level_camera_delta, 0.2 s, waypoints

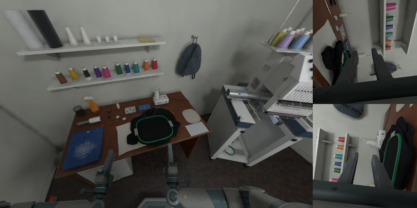R 93 704 327, 1 0 100, 1 100 0, 34. L -284 706 286, 0 0 100, -1 -100 0, 35. Base. Head 0 43. Camera 869, 0 68 73, 100 -1 0

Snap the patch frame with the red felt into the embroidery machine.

R503500499500500500500 L503499500500499500500 B495419458
